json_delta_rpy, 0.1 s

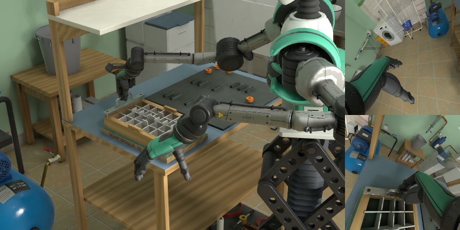R 668 -256 917, 2 2 -100, 64 -77 0, 0, tips 14 43 124, 24 50 125, 6 52 124, -10 43 56, -22 42 51. L 336 449 1069, 0 0 -100, -100 0 0, 96, tips 15 12 123, 21 -106 124, 4 -106 125, -13 -107 122, -28 -104 102. Base. Camera 46 1548 1833, 21 -86 -47, -98 -22 -3

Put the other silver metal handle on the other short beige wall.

{"right": {"position": {"x": -0.3, "y": 0.3, "z": -1.2}}}
